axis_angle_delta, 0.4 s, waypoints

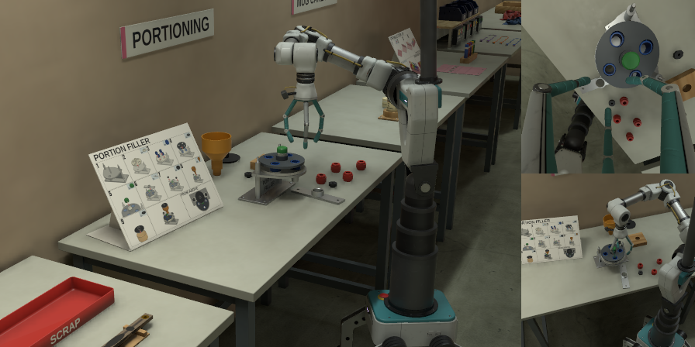R 412 14 198, 0 0 -100, -3 -100 0, 79, tips 0 -46 200, 40 23 200, -39 23 200. Base. Camera 655 2280 900, -4 -94 -34, -100 4 0

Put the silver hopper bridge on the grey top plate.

position: -2.7 0.4 -1.3; rotation: 0.00 0.00 1.00 28.9; gripper: 7.9; thumb: 0.0 0.1 0.0; index: 0.0 0.0 0.0; middle: 0.0 0.0 0.0
